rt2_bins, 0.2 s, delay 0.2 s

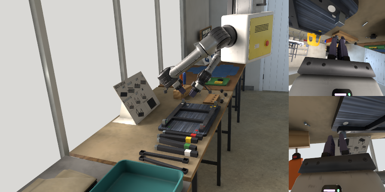R 398 61 84, 38 46 -80, -75 66 1, 16. L 429 124 123, -40 -48 -78, 78 -63 -1, 8. Base. Camera -882 1548 754, 74 -59 -32, -64 -76 -8

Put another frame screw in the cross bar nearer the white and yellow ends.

0 148 118 120 98 158 108 211 119 138 117 163 100 129 255 128 128 128
